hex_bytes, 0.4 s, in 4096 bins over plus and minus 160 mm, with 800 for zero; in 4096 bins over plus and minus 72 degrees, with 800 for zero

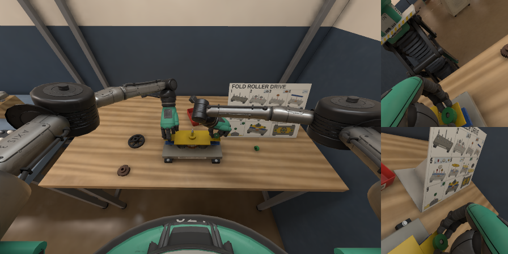R 124 473 372, 1 100 0, 92 0 40, 24, tips 14 26 124, 24 65 126, 6 65 126, -10 43 56, -22 41 51. L -105 475 373, 0 100 -1, -4 1 100, 24, tips 14 -25 125, 24 -64 125, 7 -63 125, -10 -43 56, -22 -41 51. Base. Head 0 47. Camera 605, 0 75 66, 100 0 0

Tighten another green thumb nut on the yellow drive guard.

80680E7AC7FF80149A9FB80B7D480880486D7F88018727FA8027F08367F77FB8218067F97B380480449CA0D8068597F98007B67FF8007A78008028098347F980781B800800800800800
